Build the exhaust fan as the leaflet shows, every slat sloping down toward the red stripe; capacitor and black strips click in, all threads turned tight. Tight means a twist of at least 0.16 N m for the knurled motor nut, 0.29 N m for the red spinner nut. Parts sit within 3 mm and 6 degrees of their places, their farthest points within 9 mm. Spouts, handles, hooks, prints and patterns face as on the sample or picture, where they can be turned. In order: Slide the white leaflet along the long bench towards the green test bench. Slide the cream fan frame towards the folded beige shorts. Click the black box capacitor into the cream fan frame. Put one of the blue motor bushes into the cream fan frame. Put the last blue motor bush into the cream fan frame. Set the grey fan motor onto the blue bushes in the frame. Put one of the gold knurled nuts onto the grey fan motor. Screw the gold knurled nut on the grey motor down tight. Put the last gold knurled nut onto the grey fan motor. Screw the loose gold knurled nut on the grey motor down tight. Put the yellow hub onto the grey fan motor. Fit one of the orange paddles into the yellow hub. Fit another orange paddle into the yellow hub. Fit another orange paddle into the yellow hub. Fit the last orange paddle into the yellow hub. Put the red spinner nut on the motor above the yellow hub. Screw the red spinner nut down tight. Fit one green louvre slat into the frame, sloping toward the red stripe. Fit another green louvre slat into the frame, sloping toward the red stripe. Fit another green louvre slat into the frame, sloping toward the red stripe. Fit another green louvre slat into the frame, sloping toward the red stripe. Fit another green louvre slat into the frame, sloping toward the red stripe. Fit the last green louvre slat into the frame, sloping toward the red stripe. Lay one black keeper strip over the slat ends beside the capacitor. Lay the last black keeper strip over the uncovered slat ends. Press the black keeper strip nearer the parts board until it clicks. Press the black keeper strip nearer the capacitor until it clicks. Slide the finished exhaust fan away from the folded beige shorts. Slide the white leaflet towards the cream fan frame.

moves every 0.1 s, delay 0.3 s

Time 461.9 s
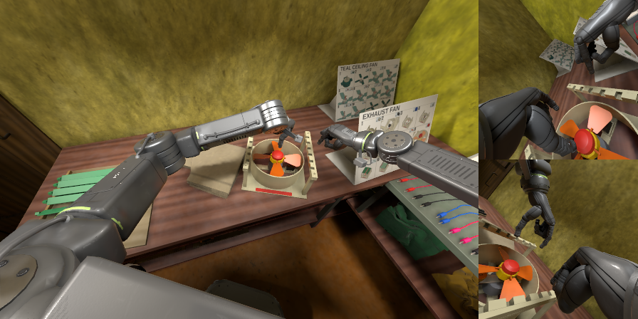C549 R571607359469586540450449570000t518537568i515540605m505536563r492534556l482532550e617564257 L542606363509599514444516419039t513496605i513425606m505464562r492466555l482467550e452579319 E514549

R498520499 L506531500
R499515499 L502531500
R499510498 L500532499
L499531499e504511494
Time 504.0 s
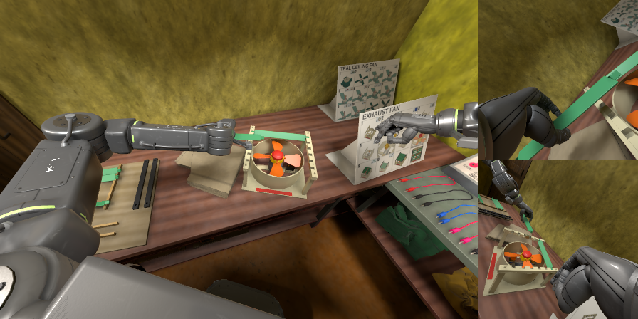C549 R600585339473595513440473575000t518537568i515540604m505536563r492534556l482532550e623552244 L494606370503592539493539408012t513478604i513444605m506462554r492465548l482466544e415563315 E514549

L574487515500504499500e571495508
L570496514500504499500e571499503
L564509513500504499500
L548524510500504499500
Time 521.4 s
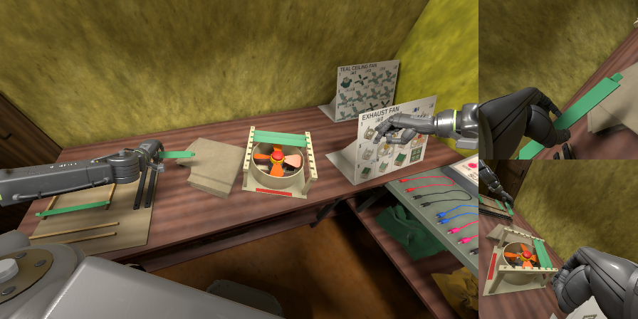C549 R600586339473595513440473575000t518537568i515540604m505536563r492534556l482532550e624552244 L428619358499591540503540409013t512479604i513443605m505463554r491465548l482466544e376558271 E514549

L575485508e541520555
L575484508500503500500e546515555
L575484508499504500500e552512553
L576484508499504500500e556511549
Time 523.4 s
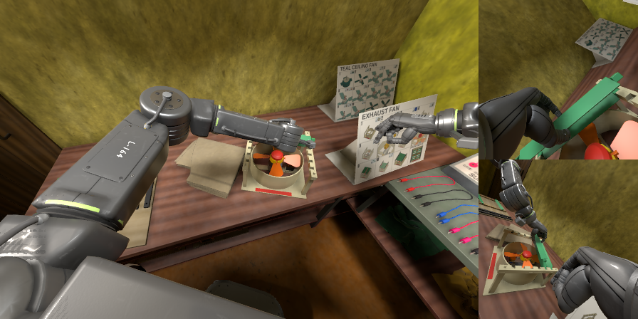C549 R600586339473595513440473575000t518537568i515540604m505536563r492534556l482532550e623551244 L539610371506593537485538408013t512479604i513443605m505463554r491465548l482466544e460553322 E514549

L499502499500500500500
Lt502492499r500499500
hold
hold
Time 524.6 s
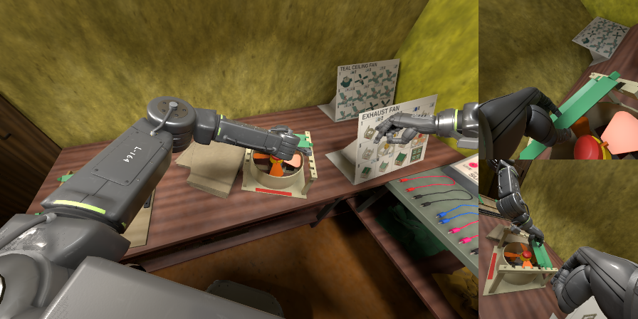C549 R600586339473595513440473575000t518537568i515540604m505536563r492534556l482532550e623551244 L539616371506593537485538409013t513479605i513443605m505463554r491464549l482466544e461559322 E514549

hold
hold
L498501500499501501500
L497503501498502502500
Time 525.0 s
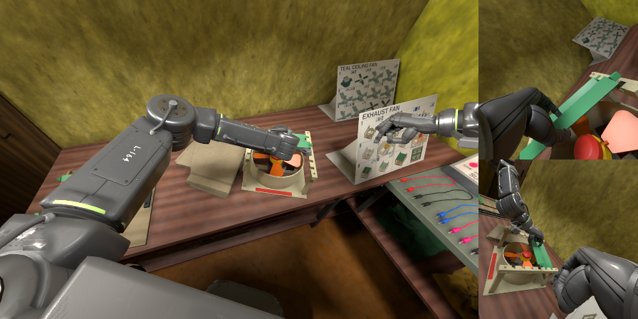C549 R600585339473595513440473575000t518537568i515540604m505536563r492534556l482532550e623551244 L539616371506593537485538409013t513479605i513443605m505463554r491464549l482466544e461558322 E514549

L497505501
L498506500499501502500
L499505499
L499503499
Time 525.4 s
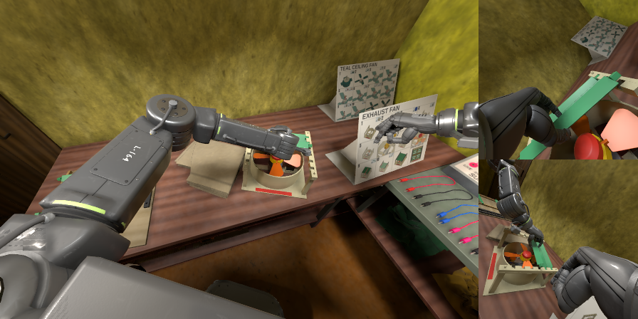C549 R600585339473595513440473575000t518537568i515540604m505536563r492534556l482532550e623551244 L539616371505593536483536408013t513479605i513443605m505463554r491464549l482466544e461558322 E514549

L500502499
L501501499
L501501499500500499500
L501501499t499492498
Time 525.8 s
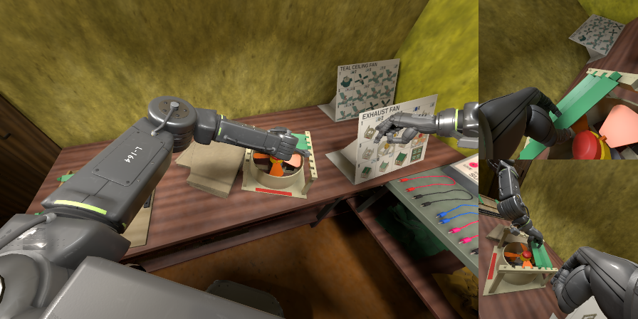C549 R600585339473595513440473575000t518537568i515540604m505536563r492534556l482532550e623551244 L539618371504593535482536408013t513479605i513443605m505463554r491464549l482466544e462558322 E514549

L500501499500500498500
hold
L498500500
L498500501
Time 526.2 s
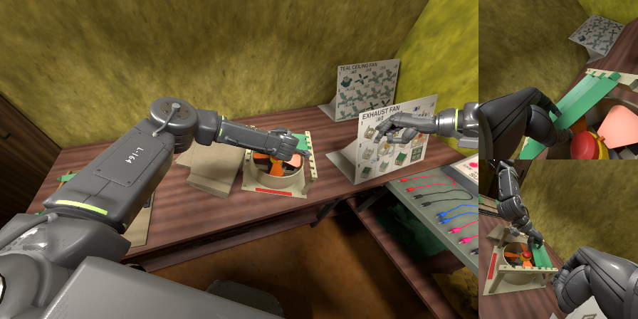C549 R600585339473595513440473575000t518537568i515540604m505536563r492534556l482532550e623551244 L539619371505593535482536408013t512479605i513443605m505463554r491464549l482466544e462559322 E514549

L498500501502500500500
L498500501503500499500
L498500500503500499500
hold
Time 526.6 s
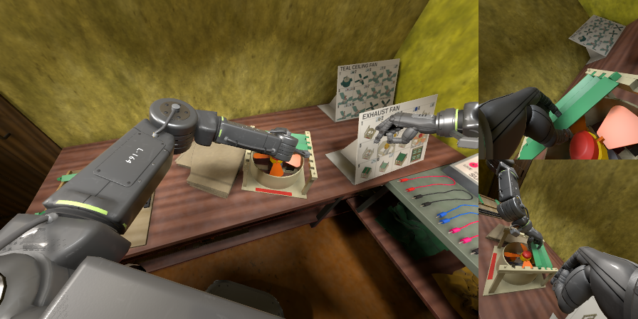C549 R600585339473595513440473575000t518537568i515540604m505536563r492534556l482532550e623551244 L539619371506593535483536408013t512479605i513443605m505463554r491464549l482466544e462560322 E514549

hold
hold
hold
L498500499505500499500
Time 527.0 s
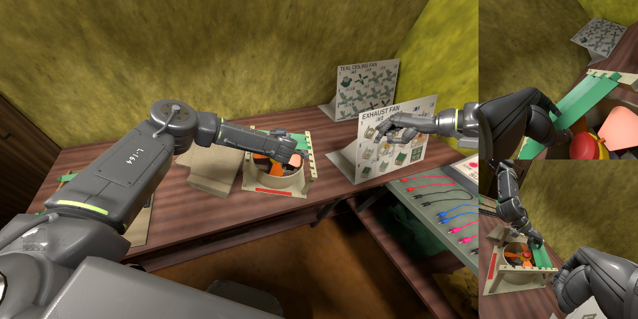C549 R600585339473595513440473575000t518537568i515540604m505536563r492534556l482532550e623551244 L539619372507592538483539409013t512479605i513443605m505463554r491464549l482466544e462560322 E514549

L498501498510500498500
L498502497514500497500
L499502497515500497500e504509498
L498503497514500497500
L498503497513500497500
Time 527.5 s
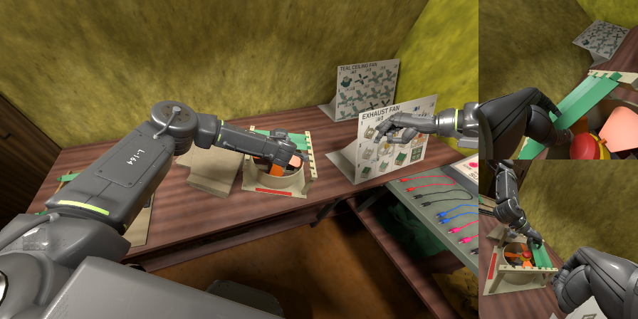C549 R600585339473595513440473575000t518537568i515540604m505536563r492534556l482532550e623551244 L539619372508590544484544412013t512479605i513443605m505463554r491464549l482466544e462561322 E514549

L498503498513500498500
L498504497512500498500
L498504497512500498500
L499503498510500498500t501493499i501506499
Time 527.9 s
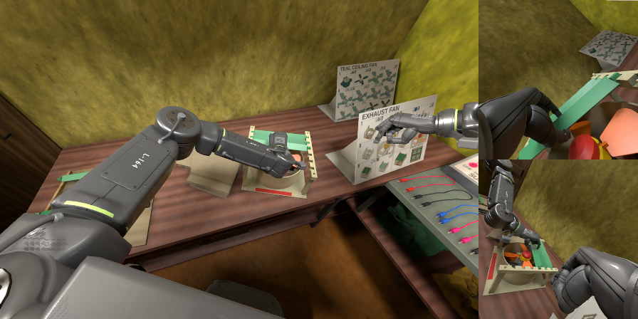C549 R600586339473595513440473575000t518537568i515540604m505536563r492534556l482532550e623551244 L539620371510581557485558420013t512479605i513443605m505463554r491464549l482466544e462564321 E514549

L499502498507500499500t500498500i500502500e502513497
Lt500501500i500499500
Lt500501500i500499500e498510499
Lt500502500i500498500
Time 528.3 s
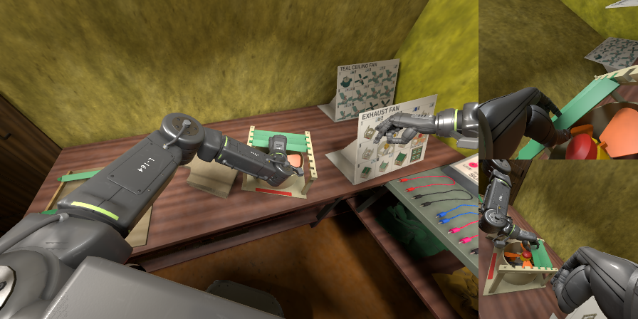C549 R600586339473595513440473575000t518537568i515540604m505536563r492534556l482532550e623551244 L539621371512573567487568428014t512479605i513443606m505463554r491464549l482466544e464568320 E514549

Lt500502500i500498500e497508499
Lt500503500i500497500
hold
Lm500501504r500500501l500500502
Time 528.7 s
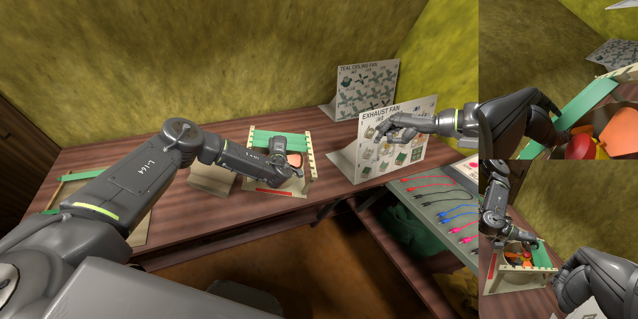C549 R600585339473595513440473575000t518537568i515540604m505536563r492534556l482532550e623551244 L539621371512572568487569429016t512481605i513441606m505463554r491464549l482466544e463570320 E514549

Lt500500499m500500505r500503503l500500503
Lm500500505r500502504l500501503
L498496498498500500500m500500504r500500502l500500502
L497490494493500501500r500500502
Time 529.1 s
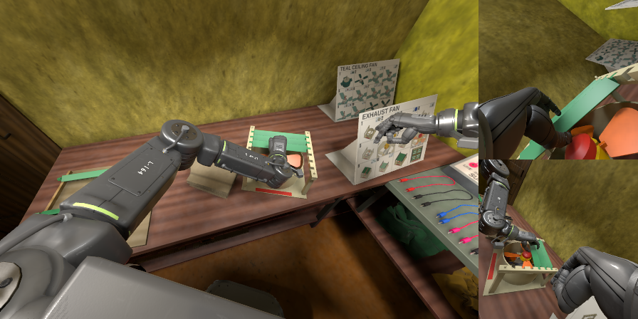C549 R600586339473595513440473575000t518537568i515540604m505536563r492534556l482532550e623551244 L539621371512572568487569429020t512484605i513439606m505464556r491465549l482466545e462572320 E514549

L497481491489499501500m500500502r500500502l500500501
L498472490488499502500r500501502
L494464492489499502500r500500502l500500501e489472506
L487457494490498502500m500500501e483467506
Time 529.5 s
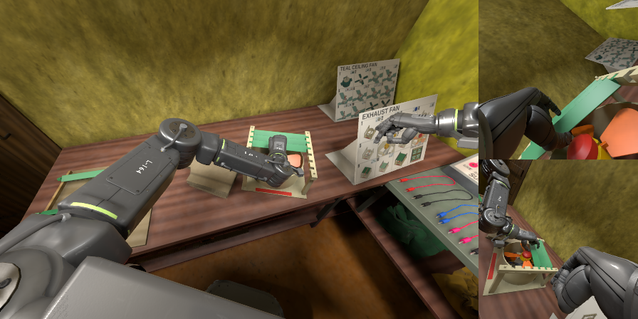C549 R600586339473595513440473575000t518537568i515540604m505536563r492534556l482532550e623551244 L539620370511575565486566426020t512483604i513438606m505464561r492466553l481466548e462571320 E514549

L484461496493498501500e488460505
Re499500502 L488474497l501501501e497459502
L493487498498499500500e508460499
L496495499t501499501i500501500l501501501e514461496
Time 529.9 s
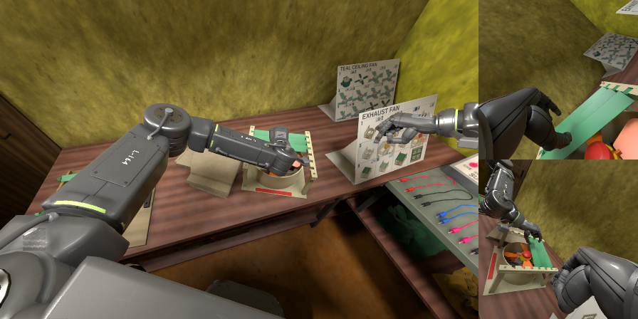C549 R600586339473595513440473575000t518537568i515540604m505536563r492534556l482532550e623551244 L536609368509582556486557419020t512483604i513438606m505464562r492466555l481466549e458563322 E514549

L479498498497498500500t500498500i500505499e499463497
L455499496495497501500i500501499e475468498
L433501495494496501500t500499500e453476499
L423506494494496501500e440487498
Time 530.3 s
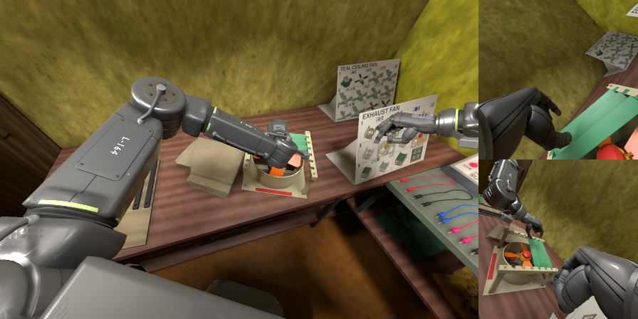C549 R600585339473595513440473575000t518537568i515540604m505536563r492534556l482532550e623551244 L534604367508584554487554417019t512483604i513439606m505464562r492466555l482467550e458549322 E514549

L421510493493496501500
L422513493493496501500
L422514493493496501500
L422513493494496501500
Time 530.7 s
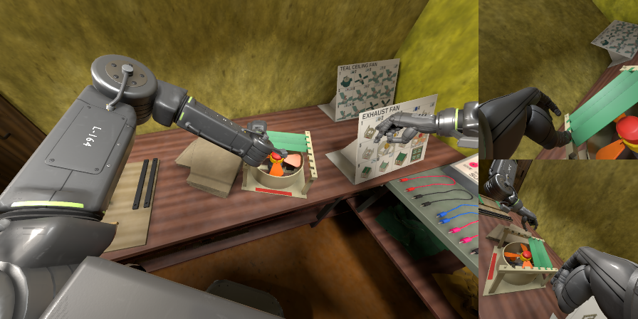C549 R600585339473595513440473575000t518537568i515540604m505536563r492534556l482532550e623551244 L517605366506587550490550414017t512482604i513440605m505464562r492466555l482467550e446540322 E514549

L422513492494496500500
L422513492494496500500
L422514492495496500500
L422514493495496501500e438510458
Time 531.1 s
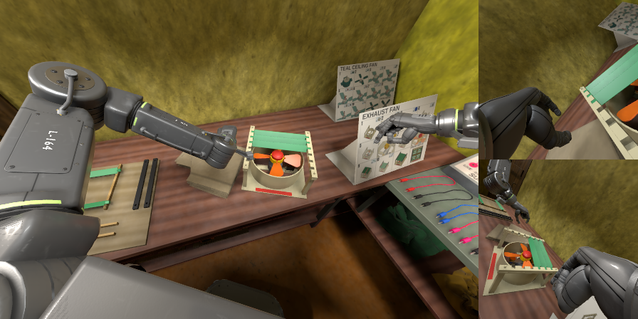C549 R600586339473595513440473575000t518537568i515540604m505536563r492534556l482532550e623551244 L489610364503590543493543410018t512482604i513439605m505464562r492466555l482467550e424541318 E514549

L422513493496496501500e441511452
L423513492496496500500e445513447
L423513492497496500500e450518443
L423513492497496500500e455522439
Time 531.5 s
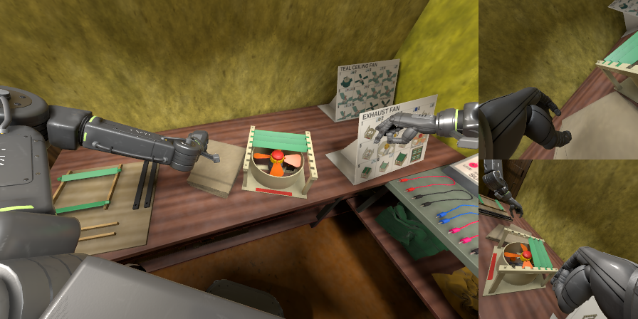C549 R600585339473595513440473575000t518537568i515540604m505536563r492534556l482532550e624551244 L464615362501593537497537407018t512482604i513439605m505464562r492466555l482467550e401545307 E514549

L423514492498496500500
L423514492499496500500
L423514491500496500500
L423513492500496500500e483532439
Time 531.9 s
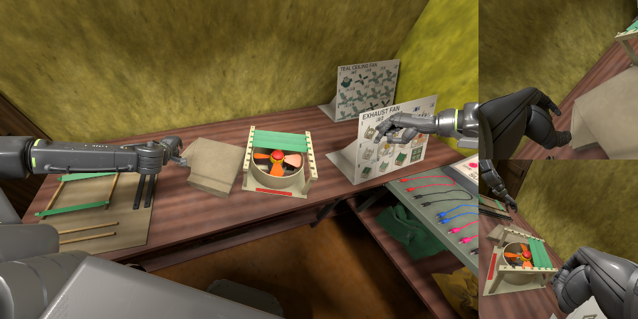C549 R600586339473595513440473575000t518537568i515540604m505536563r492534556l482532550e624551244 L439619360500594534501534406018t512482604i513439605m505464562r492466555l482467550e384550288 E514549

L423513492501495501500
L424513492501495501500
L423513491502495501500
L423513491502496500500
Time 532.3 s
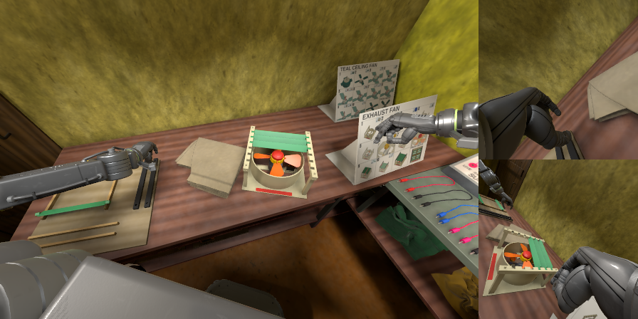C549 R600586339473595513440473575000t518537568i515540604m505536563r492534556l482532550e624551244 L414624357499594533505533406018t512482604i513439605m505464562r492466555l482467550e374560267 E514549

L423513491503496500500
L423513492503496500500
L423513492503495501500
L423513492503495501500
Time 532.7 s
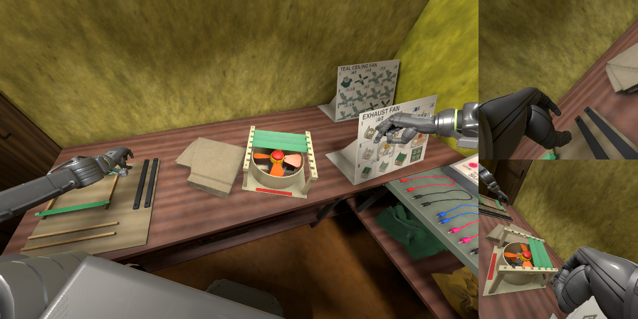C549 R600585339473595513440473575000t518537568i515540604m505536563r492534556l482532550e624551244 L393628356497594534509534406018t512482604i513439605m505464562r492466555l482467550e373566253 E514549

L425512491503495501500
L428512491503496501500
L442510493502497501500e501503514
L458508495e501493519
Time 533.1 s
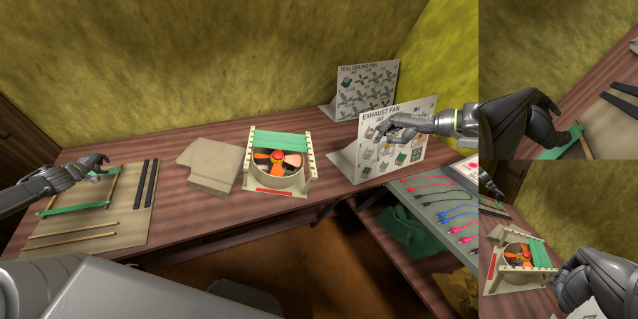C549 R600585339473595513440473575000t518537568i515540604m505536563r492534556l482532550e624551244 L364633353495593537514538408018t512482604i513439605m505464562r492466555l482467550e373566250 E514549

L470506497501498501500e501481527
L475505499502497501500e502481531
L480506501e504485532
L485509503e506491533
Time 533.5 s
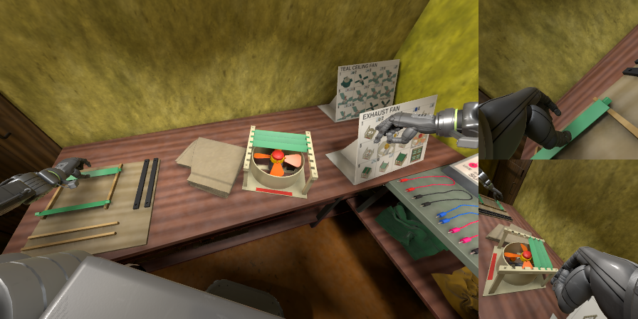C549 R600585339473595513440473575000t518537568i515540604m505536563r492534556l482532550e624551244 L348636352494592539516539409018t512482604i513439605m505464562r492466555l482467550e373567253 E514549

L492508503e506495527
L497506502500499501500
hold
hold
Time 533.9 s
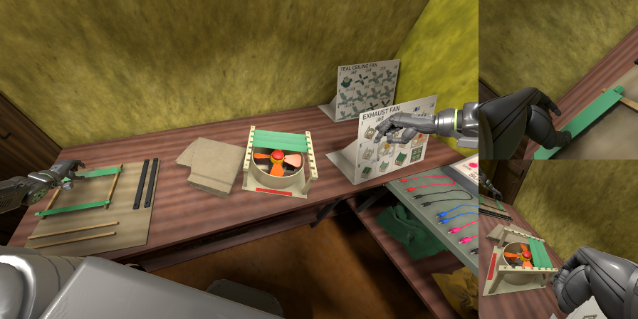C549 R600585339473595513440473575000t518537568i515540604m505536563r492534556l482532550e624551244 L340639352493591540518541410018t512482604i513439605m505464562r492466555l482467550e374561263 E514549

hold
hold
hold
hold
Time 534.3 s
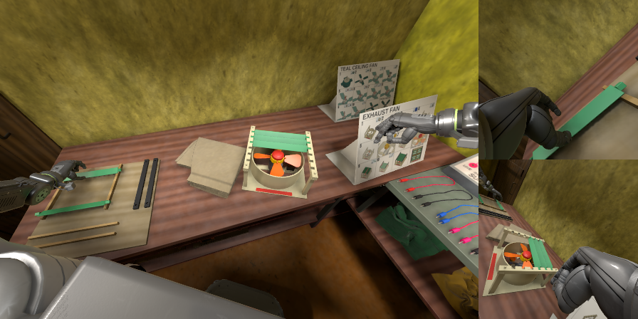C549 R600585339473595513440473575000t518537568i515540604m505536563r492534556l482532550e624551244 L339641352492591540518541410018t512482604i513439605m505464562r492466555l482467550e375561268 E514549

hold
L502498499
hold
L502498499
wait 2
L501500499
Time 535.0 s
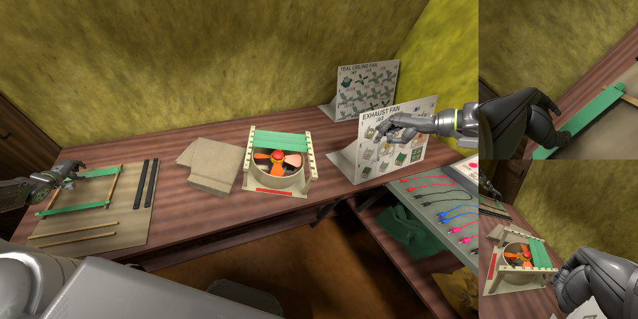C549 R600585339473595513440473575000t518537568i515540604m505536563r492534556l482532550e624551244 L340640352492591540518541410018t512482604i513439605m505464562r492466555l482467550e375561267 E514549

L501504500
L500509502501500500500
L500512504
L499514505
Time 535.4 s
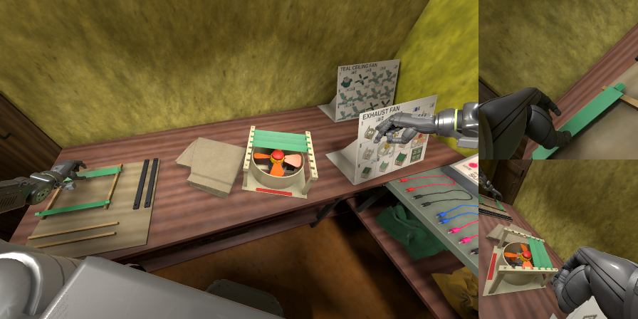C549 R600585339473595513440473575000t518537568i515540604m505536563r492534556l482532550e624551244 L340640352492591540518541410018t512482604i513439605m505464562r492466555l482467550e375561267 E514549

L500513505
L500511504
L500507503
hold
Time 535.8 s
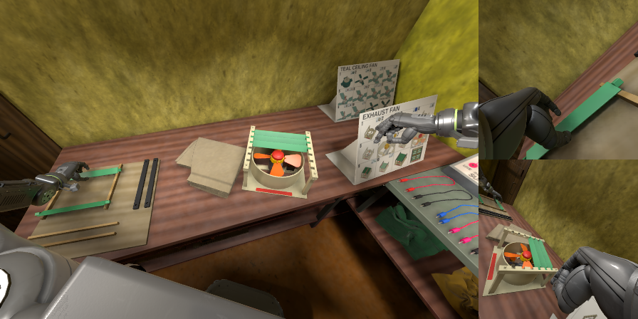C549 R600585339473595513440473575000t518537568i515540604m505536563r492534556l482532550e624551244 L340645354492591541518541411018t512482604i513439605m505464562r492466555l482467550e377562273 E514549

hold
hold
L501499499
hold
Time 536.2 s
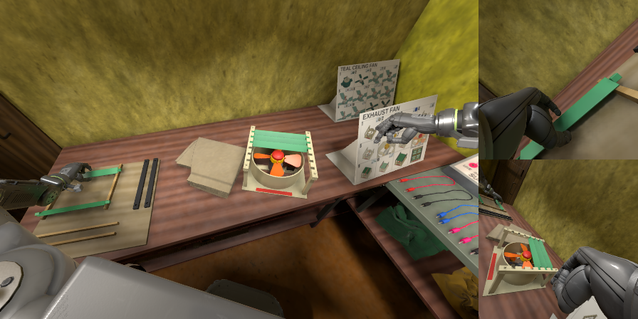C549 R600585339473595513440473575000t518537568i515540604m505536563r492534556l482532550e624551244 L339647355492591541518541411018t512482604i513439605m505464562r492466555l482467550e379564278 E514549

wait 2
L500499499
Lt500497500i500501500
L500500499t500495500i500503500e500503499
L500500499500501500500e500503497
Lt500496500i500503500
L500499499501500500500i500502500
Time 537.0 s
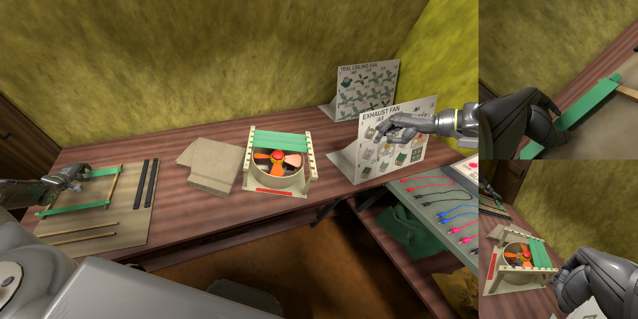C549 R600585339473595513440473575000t518537568i515540604m505536563r492534556l482532550e624551244 L339647355492591541518541411016t512480604i513440605m505464562r492466555l482467550e379564278 E514549

Lt501494498i501507499m500500498r500500498l500500498
L500499499m500500497
L500499499500500500500t501493498i501508498r500500497
Lm500500497l501500498
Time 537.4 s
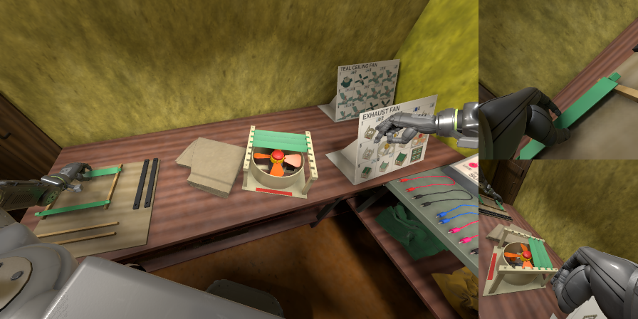C549 R600585339473595513440473575000t518537568i515540604m505536563r492534556l482532550e624551244 L339647355492591541518541411013t513478605i513440605m505464562r492466555l482467550e379565278 E514549

Lt500494499r500500498
Lm500500497r500500498l500500498
hold
Le499503495
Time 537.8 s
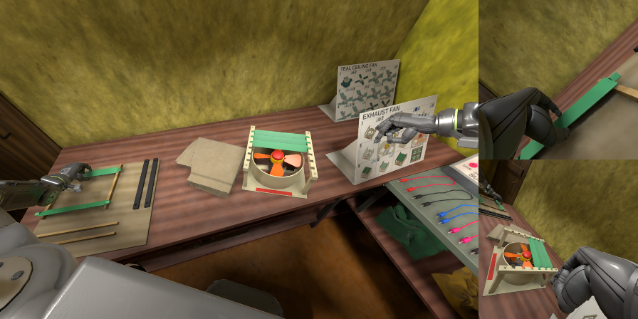C549 R600585339473595513440473575000t518537568i515540604m505536563r492534556l482532550e624551244 L339647355492591541518542411011t513476604i513441605m505464559r492467552l482467548e379565278 E514549

Lm500499498r500499498l500499498
Le498505490
hold
Le498506491
hold
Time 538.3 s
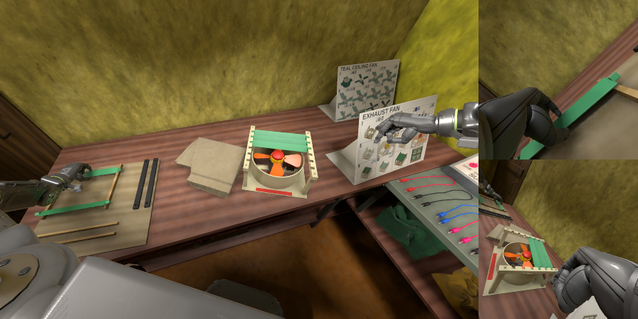C549 R600585339473595513440473575000t518537568i515540604m505536563r492534556l482532550e624551244 L339647355492591541518542411011t513476604i513441605m505463556r492466550l482467545e378565277 E514549

Lr500499499l500499500
Le499505494
hold
Le499505493
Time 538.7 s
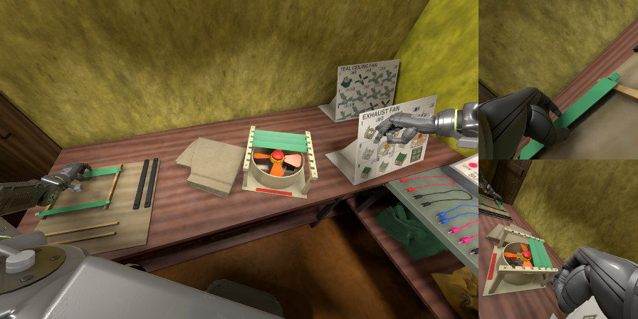C549 R600585339473595513440473575000t518537568i515540604m505536563r492534556l482532550e624551244 L339648355492591541518541411012t512476604i513441605m505463555r492466549l482466544e378567274 E514549

hold
Le499506493
hold
Lt501494499e499508492
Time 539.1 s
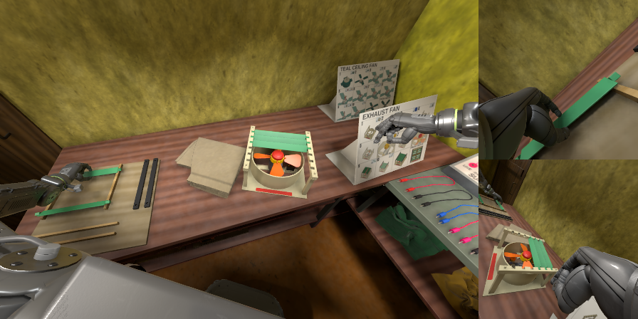C549 R600585339473595513440473575000t518537568i515540604m505536563r492534556l482532550e624551244 L339647355492591541518541411011t513476604i513442605m505463555r492465548l482465544e377568272 E514549

Le499509492
Le499510490
Le499511490
Le500511489
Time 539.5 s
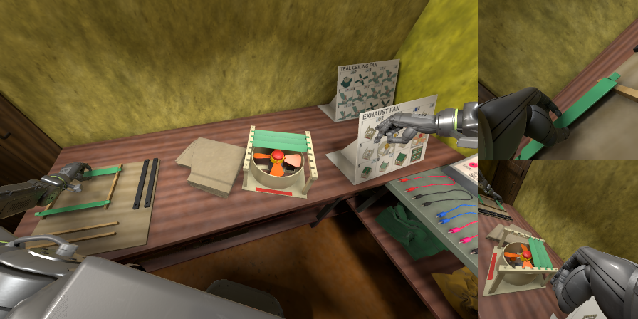C549 R600585339473595513440473575000t518537568i515540604m505536563r492534556l482532550e624551244 L339647355492591541518541411011t513476604i513442605m505463555r492465548l482465544e377569270 E514549

L500499499e500512489
L500494499e499506490
L500488499e497497492
L500481499
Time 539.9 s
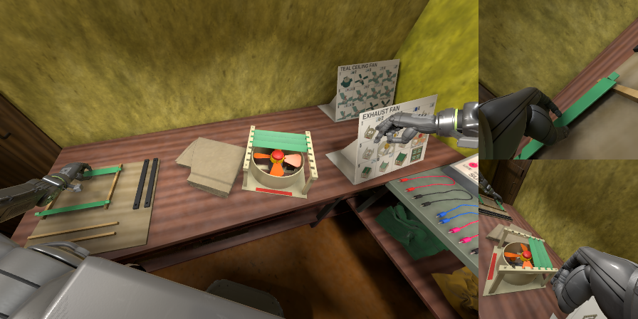C549 R600585339473595513440473575000t518537568i515540604m505536563r492534556l482532550e624551244 L339647355492591541518541411009t513474604i513442605m505463555r492465548l482465544e376572267 E514549

L501476499
L509475499500501500500t500497499i500503500r500499500
L518475500500502500500t500498499
L523477500t499502502i499497502m500501508r500502507l501502506
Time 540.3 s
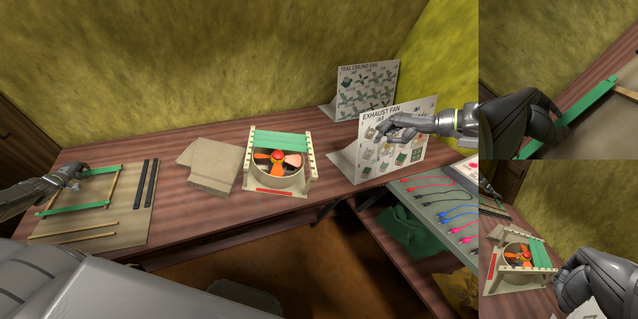C549 R600585339473595513440473575000t518537568i515540604m505536563r492534556l482532550e624551244 L339645355492591541518541411005t513472604i514446604m505463555r492465548l482465544e376572264 E514549

L517483500t499501502i499499502
Lt499500501i499501501
L503495500t499496500i500505500
Lt500495500i501506500
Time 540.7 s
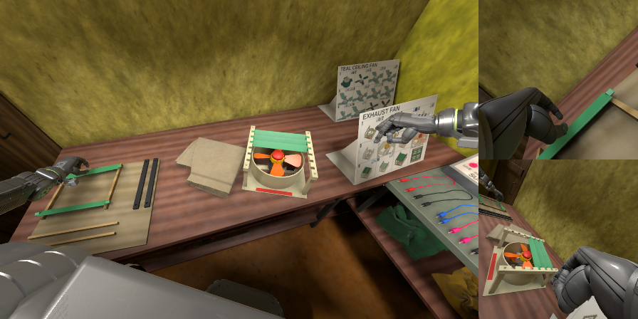C549 R600585339473595513440473575000t518537568i515540604m505536563r492534556l482532550e624551244 L343638355493591540517541410002t513470603i513447604m505463556r492465550l482466545e374566260 E514549

Li501506500
Lt500496500i501506500
R502499497 L502499499t500496500i501506499 B500500501
R505499494500501500500 L505499501500501500500t501495499i501506498m500500499 B501501503
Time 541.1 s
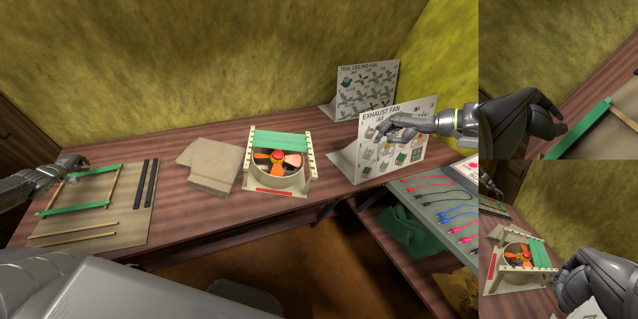C549 R600585339473595513440473575000t518537568i515540604m505536563r492534556l482532550e624551244 L345635355493591541517541410000t512468604i513450606m505464562r492467555l482467550e373566258 E514549

R510499489500502500500 L511499503t501491497i501509497m500500497r500500498l500500498 B502503507
R515500485500503500500 L516499507500503500500t501494498i501506498 B503505511
R519500480500503500500 L521500509500503500500m500500497r500500498l500500498 B504507514
R523499475500504500500 L526500511500504500500m500500498r500499498l500500498 B506508517
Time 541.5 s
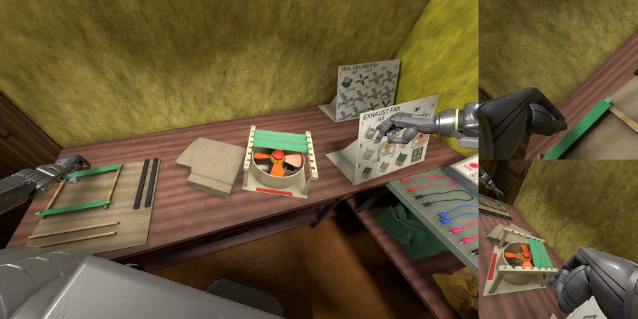C549 R601585339473595513440473575000t518537568i515540604m505536563r492534556l482532550e624551244 L346635356493591541516541410000t513465605i514456606m505464562r492467555l482467550e373566258 E514549

R527499471500504500500 L531499513500505500500t500496498i500505498m500500498 B506508519
R529499468500505500500 L535499514500505500500l500499499 B506509521
R531500465500505500500 L537498514500506500500r500499499 B506509522
R531499462500506500500 L538499513500506500500i501504499 B507510523
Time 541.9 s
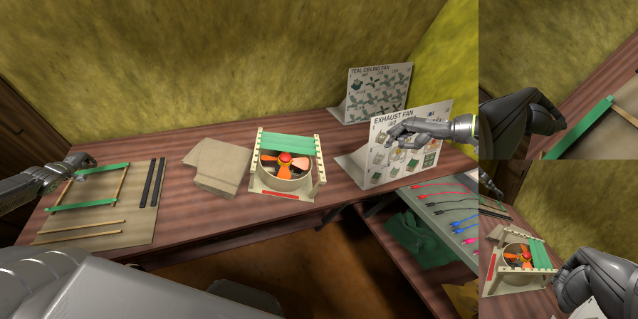C549 R605585334473595514442473577000t518537568i515540604m505536563r492534556l482532550e625552239 L351635358494591541514541410000t513464605i514456606m505464559r492467553l482467548e373568258 E514549

R530500463500506500500 L538499512500506500500 B507510522
R529500464500505500500 L537499512500506499500 B507509521
R526499466500505500500 L535499511500505499500 B506508519
R524499469500504500500 L532499509501505500500 B505507517
